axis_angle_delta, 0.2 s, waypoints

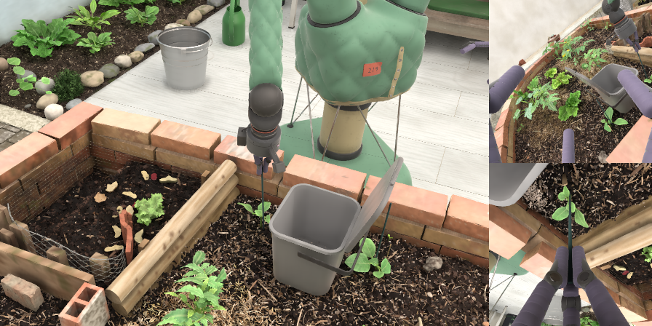R 419 -498 236, -22 9 -97, 56 -81 -20, 6. L 512 25 518, 29 -95 -7, -96 -29 -5, 102. Camera 1373 -901 1034, -75 28 -60, 33 94 3

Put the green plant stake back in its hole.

right position: -0.1 0.1 -0.8; gripper: 0.0
left rotation: -0.74 -0.66 -0.11 0.1
